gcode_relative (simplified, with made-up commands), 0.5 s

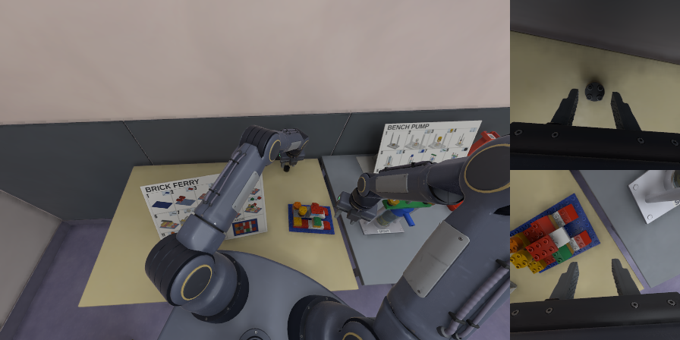R 421 -182 152, 0 0 -100, -10 -100 0, 46. L 669 85 49, 16 9 -98, 49 -87 0, 46. Base. Camera 43 25 828, 55 21 -81, 35 -94 0

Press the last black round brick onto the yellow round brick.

T2 G91 G1 X1.7 Y0.8 Z-27.4 A0.7 B-0.1 C0.5 S20.9
